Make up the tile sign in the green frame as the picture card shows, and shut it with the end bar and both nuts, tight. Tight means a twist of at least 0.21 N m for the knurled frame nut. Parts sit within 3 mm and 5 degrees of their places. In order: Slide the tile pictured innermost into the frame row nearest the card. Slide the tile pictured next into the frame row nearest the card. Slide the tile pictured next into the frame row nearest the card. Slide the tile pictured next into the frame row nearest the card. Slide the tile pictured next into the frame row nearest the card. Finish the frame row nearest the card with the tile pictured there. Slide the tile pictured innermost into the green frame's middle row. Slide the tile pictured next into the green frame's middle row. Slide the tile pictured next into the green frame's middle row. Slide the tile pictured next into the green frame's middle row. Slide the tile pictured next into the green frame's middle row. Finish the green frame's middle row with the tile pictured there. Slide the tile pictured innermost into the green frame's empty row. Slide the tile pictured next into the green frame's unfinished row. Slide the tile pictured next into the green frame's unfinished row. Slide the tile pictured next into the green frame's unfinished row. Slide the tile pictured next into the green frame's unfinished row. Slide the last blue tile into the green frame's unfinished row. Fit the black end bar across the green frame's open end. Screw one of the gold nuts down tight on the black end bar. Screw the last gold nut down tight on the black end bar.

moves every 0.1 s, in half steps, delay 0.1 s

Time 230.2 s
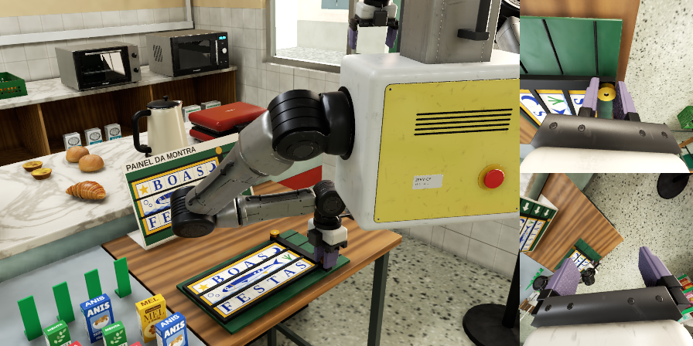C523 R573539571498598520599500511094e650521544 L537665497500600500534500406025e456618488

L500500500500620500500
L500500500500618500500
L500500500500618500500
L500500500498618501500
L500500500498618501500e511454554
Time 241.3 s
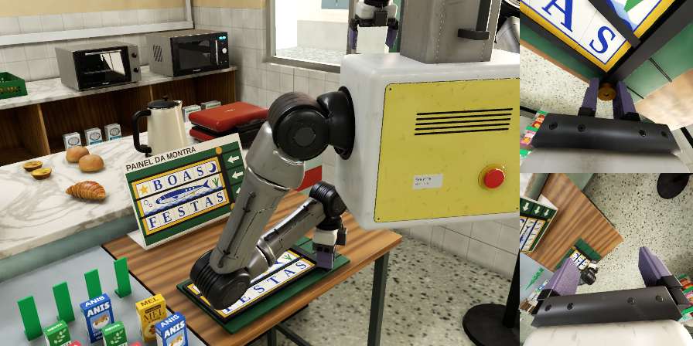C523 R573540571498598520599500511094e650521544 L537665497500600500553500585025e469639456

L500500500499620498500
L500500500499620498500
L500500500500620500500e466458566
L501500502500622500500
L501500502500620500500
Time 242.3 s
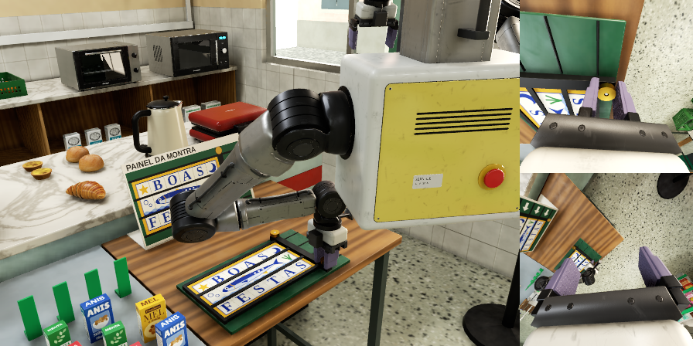C523 R573540571498598520599500511094e650521544 L537665497500600500538500407025e456619486

L500500500500618500500
L500500500500618500500
L500500500498618501500
L500500500498618501500
L500500500500620500500
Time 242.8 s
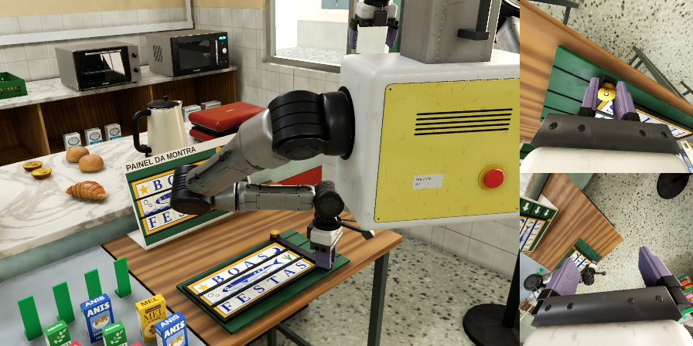C523 R573539571498598520599500511094e650521544 L537665497500600500435500424025e456608500

L500500500500620500500
L499500498500618500500e518450553
L499500498500618500500
L499500498500618500500
L499500498500618500500
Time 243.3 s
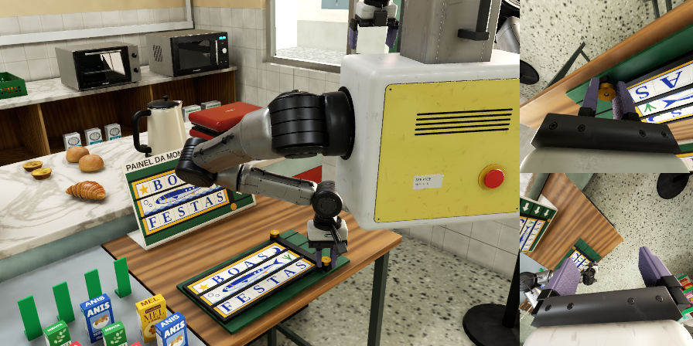C523 R574539571498598520599500511094e650521544 L537665497500600500403500523025e460595513

L497500500500618500500
L497500500500614500500
L497500500500574500500
L497500500501530502500
hold
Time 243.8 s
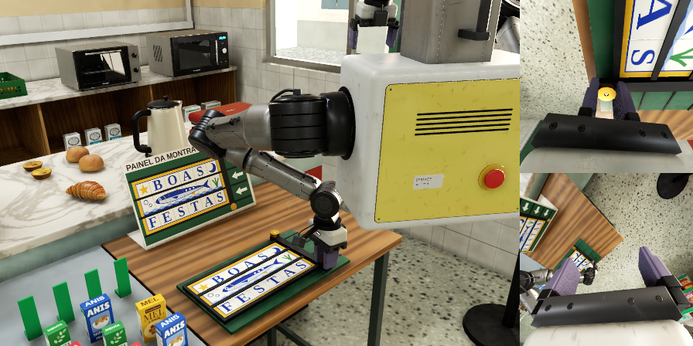C523 R574540571498598520599500511094e650521544 L537665497501600500455500589025e467584523

hold
L497500500500490500515e490510490
L497500500500476500509e477528474
L497500500501440502500e466552455
L500500500500404500500
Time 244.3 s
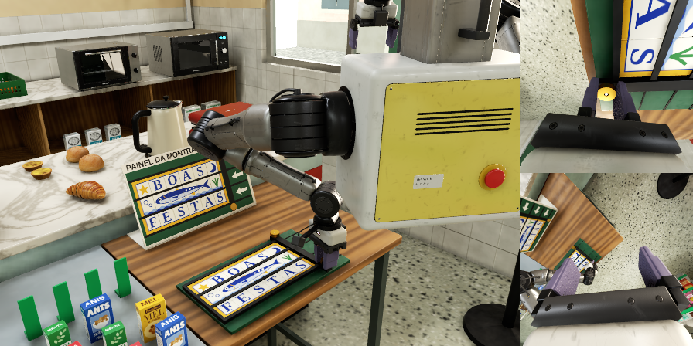C523 R573539571498598520599500511094e650521544 L537665497500600500439500579034e463590518

L502500499500386500500
L500502500500384500500
L500502500500384500500
L500500500501384502500
L500500500501384502500
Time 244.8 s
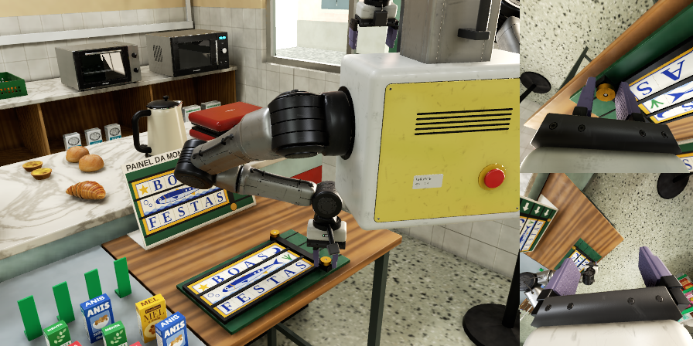C523 R573539571498598520599500511094e650521544 L537666497500600500400500495034e457603504

L501500502500386500500
L500500500500386500500
L500500500501384502500
L502502499501384502500e499532464
L502502499502384499500
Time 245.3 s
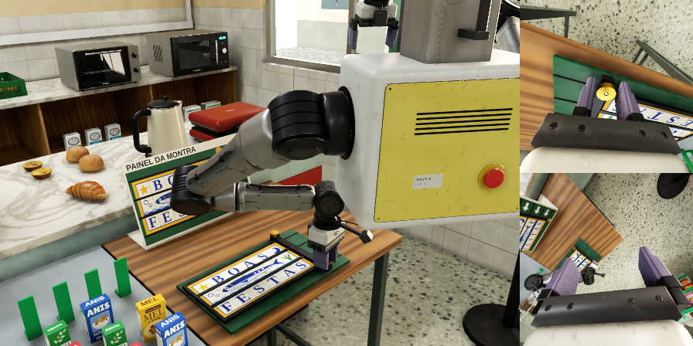C523 R573540571498598520599500511094e650521544 L537666497500600500466500406034e455614492

L500500500502384499500
L499500498500386500500
L500500500498386501500
L501500502500384500500e511536456
L501500502501384502500
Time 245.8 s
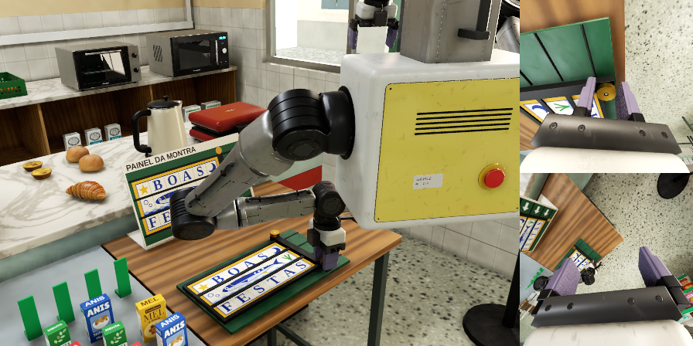C523 R573540571498598520599500511094e650521544 L537665497500600499557499418034e457624480

L502500499501384502500
L502500499500384500500
L502500499500386500500
L500500500501386502500
L500502500501384502500e532534441
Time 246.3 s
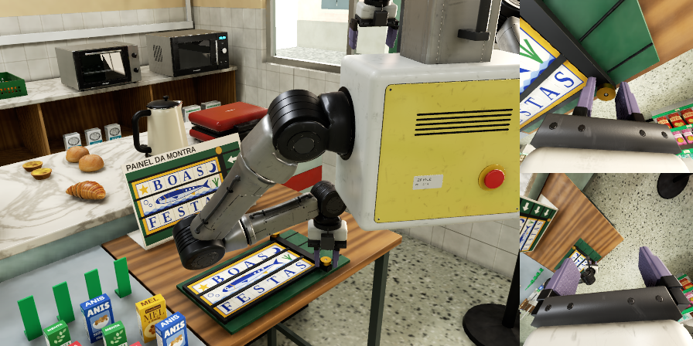C523 R573539571498598520599500511094e650521544 L537665497500600500598500521034e463634465

L500502500500384500500
L500500500500386500500
L500500500501386502500
L502500499501394502483e552530442
L502500499501440502500
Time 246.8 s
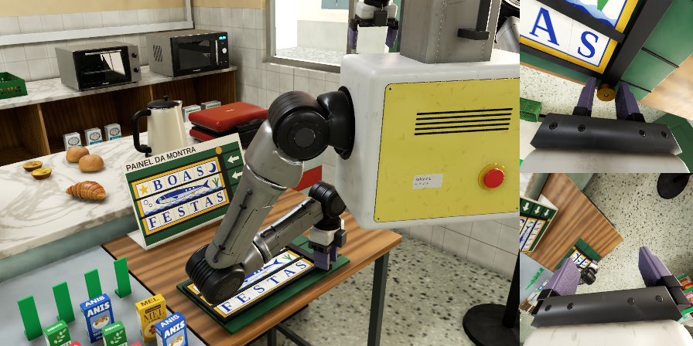C523 R573540571498598520599500511094e650521544 L537666497500600499539501592034e475643448

L501500502503496500500
L500498503502554499500
L498500501500596500500
L498500501500614500500e445464571
L498500501500618500500
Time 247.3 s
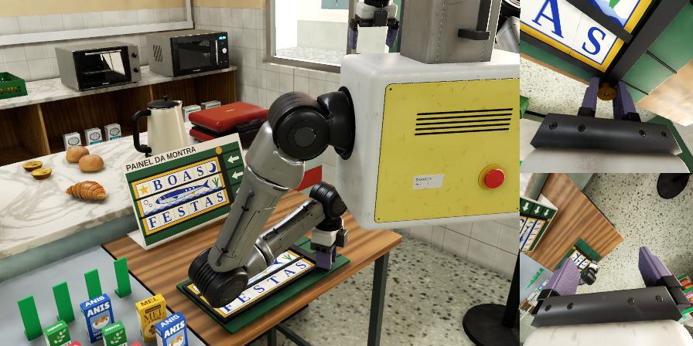C523 R573540571498598520599500511094e650521544 L537666496500600500565500576025e468639457

L498500501500618500500
L500500503498618501500
L500500503498618501500
L500500503500618500500
L500500503500618500500e477456561
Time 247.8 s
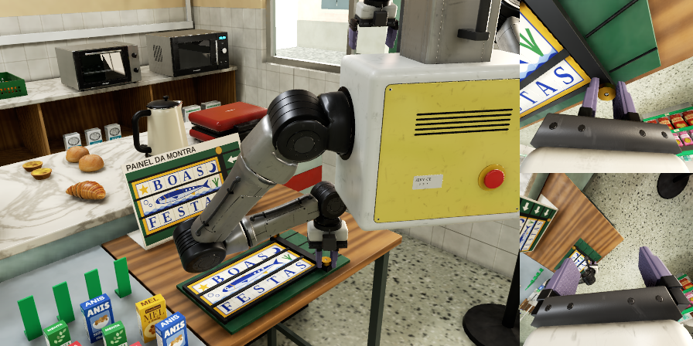C523 R573540571498598520599500511094e650521544 L537666496500600500598500479025e459629472

L501500502500618500500
L501500502500618500500
L501500502500618500500
L501500502500618500500
L501500502500618500500
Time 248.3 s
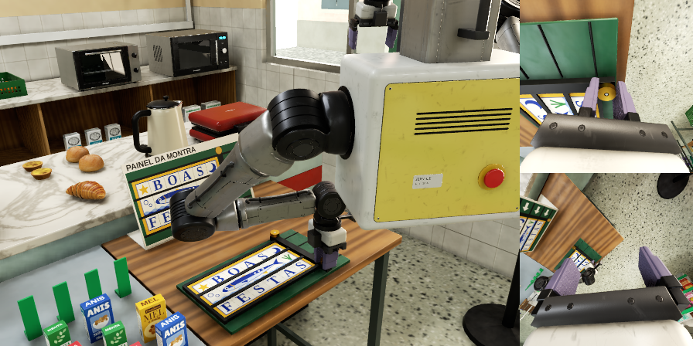C523 R573540571498598520599500511094e650521544 L537666497500600500517500401025e456618487

L503500500500618500500
L502500499500616500500
L502500499500616500500e505456555
L502500499498616501500
L502500499498618501500
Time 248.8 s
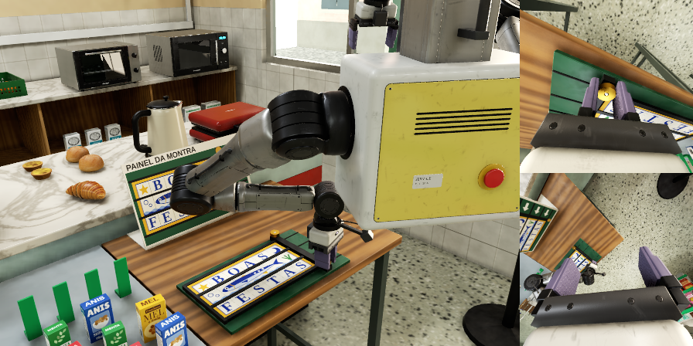C523 R573540571498598520599500511094e650521544 L537666497500600500421500438025e456607500

L500500497500618500500
L499500498499620498500
L498500501500620500500
L498498501500620500500
L498498501498610501500
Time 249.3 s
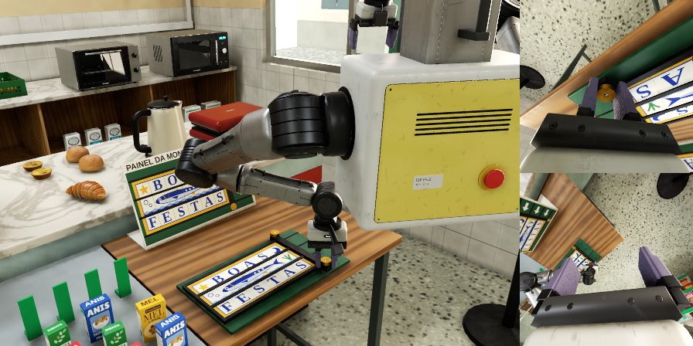C523 R574539571498598520599500511094e650521544 L537666497500600500408500540027e460595513

L498498501498570501500
L498498501500528500500
hold
hold
L498498501500500500515
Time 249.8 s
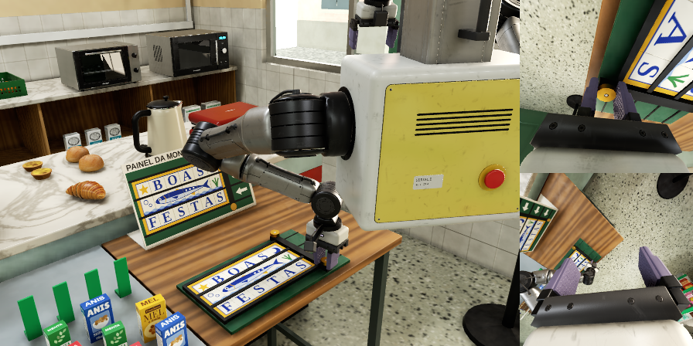C523 R574539571498598520599500511094e650521544 L537666497500600500425500567027e463591517

L498498501500500500509
hold
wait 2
L500500500
hold
hold
